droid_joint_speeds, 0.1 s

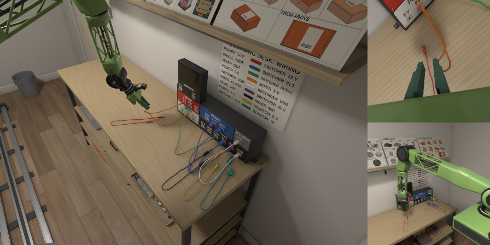R joints -18 68 105 61 -31 -11, 898 160 914, 48 -32 -82, -56 -83 0, 20. Torso joints 971. Base. Camera 384 -751 1676, 49 58 -65, 77 -64 1

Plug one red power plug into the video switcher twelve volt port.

[-0.05, 0.17, -0.17, -0.03, 0.01, 0.05, 0.81, 0.001, 0.000, 0.000, 0.00]
